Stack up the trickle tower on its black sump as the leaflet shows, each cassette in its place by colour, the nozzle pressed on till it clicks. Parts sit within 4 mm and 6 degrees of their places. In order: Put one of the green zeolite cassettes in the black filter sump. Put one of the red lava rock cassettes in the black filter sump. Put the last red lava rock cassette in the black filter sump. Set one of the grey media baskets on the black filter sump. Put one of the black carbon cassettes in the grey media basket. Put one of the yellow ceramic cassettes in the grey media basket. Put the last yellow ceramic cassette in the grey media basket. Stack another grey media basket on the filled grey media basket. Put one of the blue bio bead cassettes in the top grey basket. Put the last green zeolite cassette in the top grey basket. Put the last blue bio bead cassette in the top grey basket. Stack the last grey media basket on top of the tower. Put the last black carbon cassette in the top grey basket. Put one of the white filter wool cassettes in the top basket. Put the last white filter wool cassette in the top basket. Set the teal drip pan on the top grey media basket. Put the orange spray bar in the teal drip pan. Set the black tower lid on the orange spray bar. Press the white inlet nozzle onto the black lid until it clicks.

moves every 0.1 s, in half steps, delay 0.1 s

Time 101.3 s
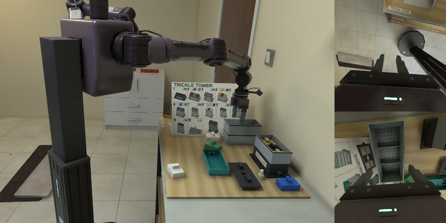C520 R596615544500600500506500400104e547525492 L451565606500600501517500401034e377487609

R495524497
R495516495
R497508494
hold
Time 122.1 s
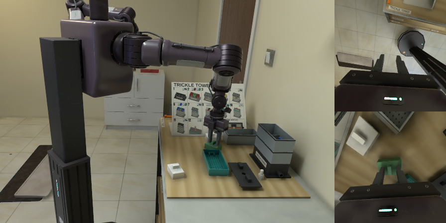C520 R564635521500600500573499431026e552527459 L451565606500600501517500401034e377487609

hold
R500496498
R498474498
R498446498
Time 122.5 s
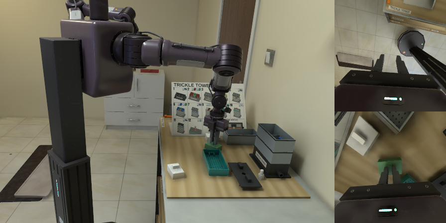C520 R564635521500600500573499431011e552527459 L451565606500600501517500401034e377487609

R503420493
R510404490500498502500
R525398481500486502500e495458472
R544404470500474500500e494454475
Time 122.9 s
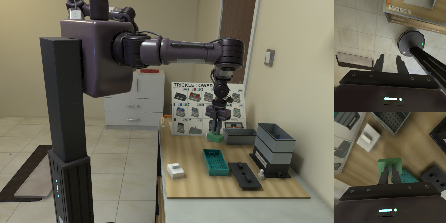C520 R565619520500600500573500432011e551521453 L451565606500600501517500401034e377487609

R562412461500466498500e490448479
R575422453498462500500
R586428447498460500500
R591438442500460498500
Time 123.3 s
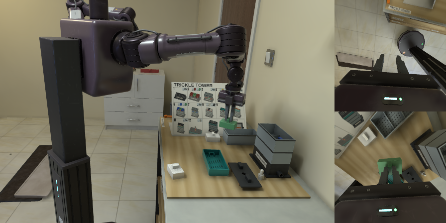C520 R578600512500600500588500452011e549511447 L451565606500600500517500401034e377487609

R595448441500460498500
R597454441500460498500e503478528
R597462441500460498500e505478544
R593470441500462498500
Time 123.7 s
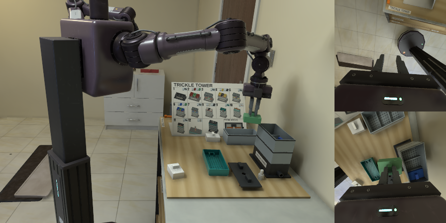C520 R600588499500600501598500481011e548506448 L451565606500600501517501401034e377487609

R577492452498470498500
R557514464498480498500
R531526480500488498500
R509528492
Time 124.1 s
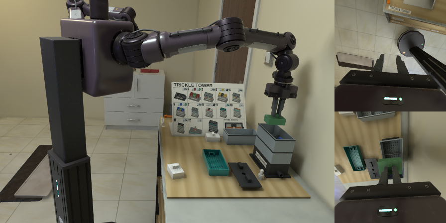C520 R618586488500600500600500503011e550507460 L452565606500600501517501401034e377487609

R496518499500500498500
R494506499
hold
hold
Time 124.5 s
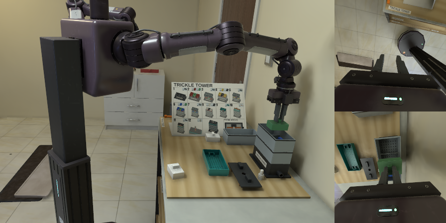C520 R620590488500600501600500505011e551509460 L451565606500600501517501401034e377487609

hold
hold
hold
R492496499
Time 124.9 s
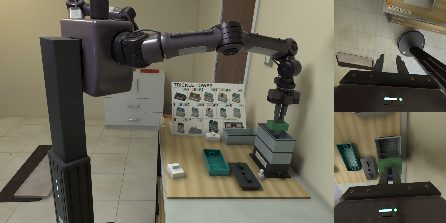C520 R620590488500600500600500505011e551509461 L452565606500600501517501401034e377487609

R490496500
hold
hold
hold
